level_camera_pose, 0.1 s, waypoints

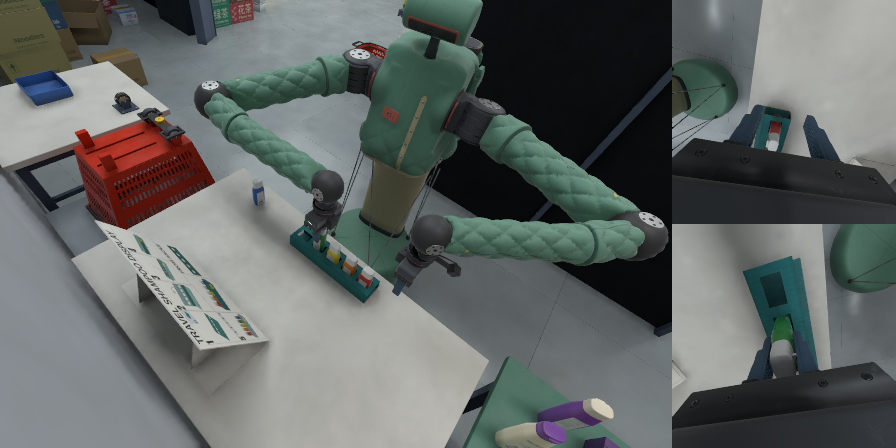R 49 784 603, 0 100 0, 66 0 75, 26. L 271 719 417, 0 100 0, -64 0 -77, 58. Base. Camera 891, 10 76 64, 99 -12 0
R512696401500600500566500575026 L568680354500600500436500423058 B500500500

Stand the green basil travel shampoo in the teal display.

R512704401500600500566500575020 L568680354501600499436500424058
